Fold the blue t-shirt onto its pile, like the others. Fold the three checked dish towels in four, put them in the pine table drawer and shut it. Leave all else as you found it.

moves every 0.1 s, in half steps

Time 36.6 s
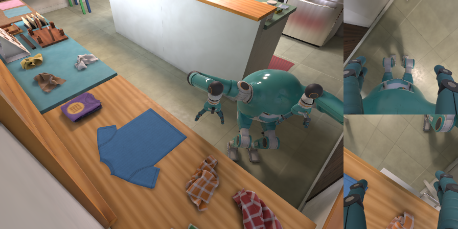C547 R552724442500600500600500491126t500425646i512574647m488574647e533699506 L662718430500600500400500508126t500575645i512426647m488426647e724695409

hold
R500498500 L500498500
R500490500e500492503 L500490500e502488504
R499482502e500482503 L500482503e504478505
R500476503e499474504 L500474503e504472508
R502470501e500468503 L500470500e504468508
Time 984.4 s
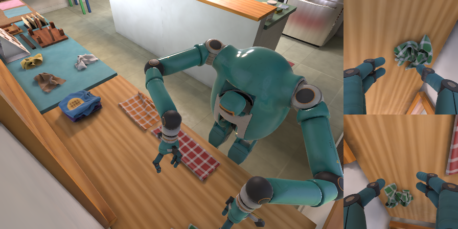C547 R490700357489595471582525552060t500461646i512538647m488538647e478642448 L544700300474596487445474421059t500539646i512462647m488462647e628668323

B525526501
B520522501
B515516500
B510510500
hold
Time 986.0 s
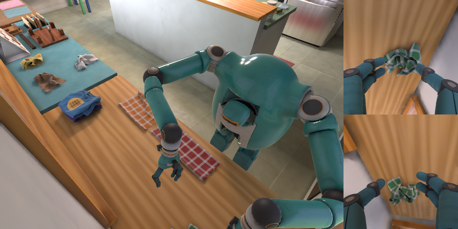C547 R491700344490595471582525552060t500461646i512538647m488538647e478642433 L544700288474596487445474421059t500539646i512462647m488462647e629668308

E569473
E552480
hold
hold
hold
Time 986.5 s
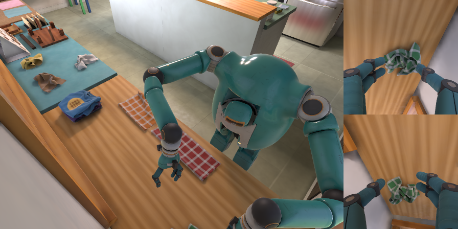C547 R491700344489595471582525552060t500461646i512538647m488538647e478642433 L544700288474596487445474421059t500539646i512462647m488462647e629668308

hold
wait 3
B500499492
B501499476
B502498458
B503497446
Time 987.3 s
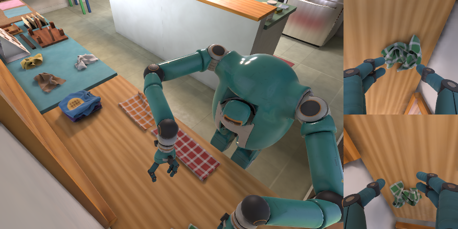C547 R484700351487595472585525546060t500461646i512538647m488538647e478642441 L534700291473596489440474425059t500539646i512462647m488462647e620668306

B503497441
B503497443
B503497453
B502498470
B501500488
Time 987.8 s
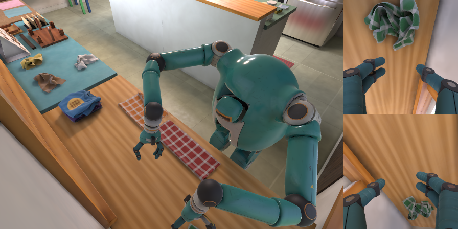C547 R469700372483595474592525530060t500461646i512538647m488538647e479642462 L508700305472596494427474437059t500539646i512462647m488462647e594668304

hold
hold
hold
hold
hold
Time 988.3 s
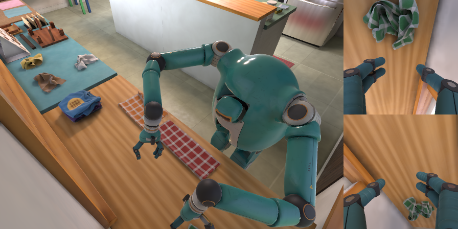C547 R469700373483595474592525529060t500461646i512538647m488538647e479642462 L507700305471596494427474437059t500539646i512462647m488462647e594668304

hold
Rt500501500 L500498500500502500500t500499500i500501500m500501500
R503492503499496499500 L497488500496516498500
R503486506496494498500i500499500m500499500 L496488498492530497500
R504488507494492497500 L496496498492536494500t500495499i500504499m500504499
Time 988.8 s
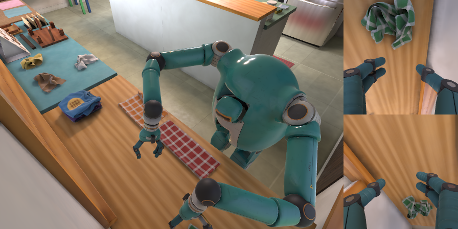C547 R469699374484595473592525531059t500461646i512538647m488538647e479641464 L506699305472596494420473447058t500538646i512463647m488463647e593667304

R504494507496492496500t500501500 L496502498490536493500t500498500i500502500m500502500
R505496506497492494500m500499500 L496502498490536493500t500493499i500505499m500505499
R505496506497492494500 L494500500492536494500t500500501i500500501m500500501
R504496507496494496500t500504499i500496499m500497499 L494502500493536493500i500500501m500501500
R504496507496494496500t500501500i500499500m500499500 L494502500490536493500t500500501i500500501
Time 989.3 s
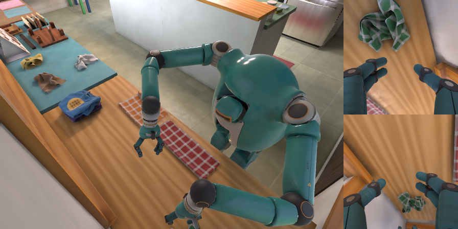C547 R471697375490594469590522537056t500463646i512536647m488536646e478642468 L505699305477597496405477479052t500535646i512466647m488466647e590664304

R505498506497492494500t500504500i500497500m500497500 L494504500490536493500t500499500i500501500m500501500
R505498506497492494500t500501500i500499500m500499500 L494504500492536494500
R504496507496492496500t500499500i500499500 L496504498492536494500i500502500m500502500
R504496507497492497500t500499500 L494502500490536493500t500499500i500501500m500501500
R505496506497492497500 L494504500492536491500t500494499i500504499m500504499
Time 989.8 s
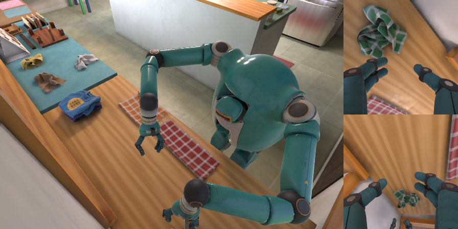C547 R472697377496594465588519543053t500464645i512534646m488534646e478643472 L504700305482598495403483515049t500534646i512467647m488467647e586661305

R505496506497494494500t500501500 L494504500492536494500t500497500i500503500m500503500
R505496506497494494500 L494506500492536494500t500493498i500506499m500506499
R505498506496492496500 L494504500490534493500t500500501i500502500m500502500
R504496507496492496500i500499500m500499500 L494504500490534493500t500501500
R504496507497492494500m500500501 L493506501492536494500t500501500
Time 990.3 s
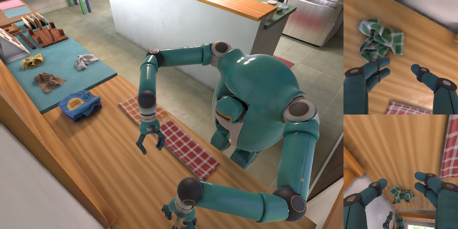C547 R474696379503593462586517548052t500465645i512534646m488534646e477644475 L503701305487599492412492547040t500529645i512472646m488472646e583659306

R505496506497492494500t500505499i500497500m500497500 L493506501492536494500
R505498506496494496500t500501500i500499500m500499500 L494506500493536493500
R507496507496494496500 L494506500495536494500t500496500i500503500m500503500
R504496507495494494500 L494506500499536496500t500499500i500501500m500501500
R505496506495496494500 L494510500499536496500t500495499i500505499m500504499
